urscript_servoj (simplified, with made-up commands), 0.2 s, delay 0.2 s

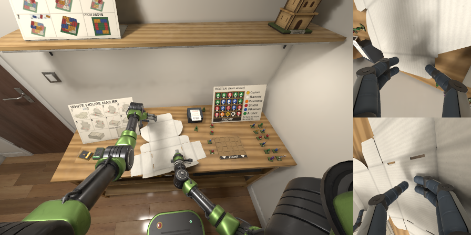R joints -37 -13 95 -71 -37 -100, 485 -49 22, 53 0 -85, -85 -1 -53, 11, tips 0 -16 146, 12 12 145, -12 12 145. L joints -4 40 46 -11 -65 -84, 771 123 99, 29 -52 -80, 22 85 -48, 55, tips 0 37 146, 12 -35 147, -12 -35 147. Torso joints 712. Base. Head -5 50. Camera 109 -8 894, 64 -6 -76, -10 -100 0
right: servoj([-0.6530, -0.2343, 1.6601, -1.2466, -0.6493, -1.7482])
right: rq_move(233)
right: set_thumb([0.000, -0.016, 0.146])
right: set_index([0.012, 0.012, 0.145])
right: set_middle([-0.012, 0.012, 0.145])
left: servoj([-0.0656, 0.7064, 0.7946, -0.1859, -1.1394, -1.4728])
left: rq_move(144)
left: set_thumb([0.000, 0.037, 0.146])
left: set_index([0.012, -0.035, 0.147])
left: set_middle([-0.012, -0.035, 0.147])
set_torso([0.712])
set_base([0.000, 0.000, 0.0000])
set_head([-0.0955, 0.8692])

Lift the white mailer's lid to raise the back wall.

right: servoj([-0.6528, -0.2292, 1.6400, -1.2616, -0.6442, -1.7244])
right: rq_move(201)
right: set_index([0.012, 0.027, 0.150])
right: set_middle([-0.012, 0.028, 0.151])
left: servoj([-0.0771, 0.7288, 0.6916, -0.2040, -1.0589, -1.4365])
left: set_index([0.012, -0.036, 0.147])
left: set_middle([-0.012, -0.034, 0.147])
set_base([0.000, 0.000, 0.0001])
